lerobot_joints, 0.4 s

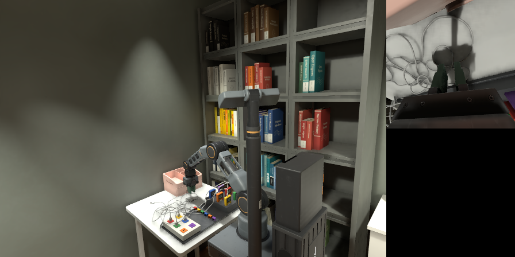R joints 8 44 81 0 55 5, 594 -72 67, 0 0 -100, -21 -98 0, 18. Torso joints 400. Base. Camera -495 832 762, 74 -65 -18, -67 -74 -6
{"j1.pos": 7.7, "j2.pos": 43.5, "j3.pos": 81.1, "j4.pos": 0.1, "j5.pos": 55.4, "j6.pos": 4.6, "grip.pos": 19, "t1.pos": 400.0, "forward.pos": 0.0, "left.pos": 0.0, "turn_left.pos": 0.0}

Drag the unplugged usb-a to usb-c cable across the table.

{"j1.pos": 11.8, "j2.pos": 41.7, "j3.pos": 76.9, "j4.pos": 0.1, "j5.pos": 61.3, "j6.pos": -2.5, "grip.pos": 27, "t1.pos": 399.9, "forward.pos": 0.0, "left.pos": 0.0, "turn_left.pos": 0.0}
